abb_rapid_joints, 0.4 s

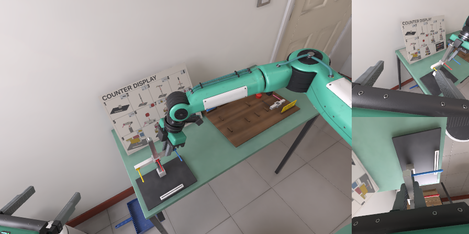R joints 97 14 -100 91 103 -62 160, 569 99 931, -1 35 -94, -100 -7 -1, 13. L joints 7 46 38 132 -97 83 -12, 479 410 1100, 79 -46 -40, -53 -84 -9, 110. Torso joints 577. Base. Camera 196 164 1515, 64 -21 -74, -42 -90 -11
T_ROB_R: MoveAbsJ [96.6,13.7,-99.9,90.8,102.5,-62.2,160.2], vmax, fine, tool0;
T_ROB_R: g_MoveTo 13.2;
T_ROB_L: MoveAbsJ [6.7,46.3,37.8,131.7,-97.1,82.9,-12.1], vmax, fine, tool0;
T_ROB_L: g_MoveTo 110.0;
Set_torso [577.5];
Set_base [0.0,0.0,0.0];

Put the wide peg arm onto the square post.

T_ROB_R: MoveAbsJ [96.5,13.6,-99.9,90.7,102.6,-62.2,160.1], vmax, fine, tool0;
T_ROB_R: g_MoveTo 30.2;
Set_base [-0.2,0.0,0.0];
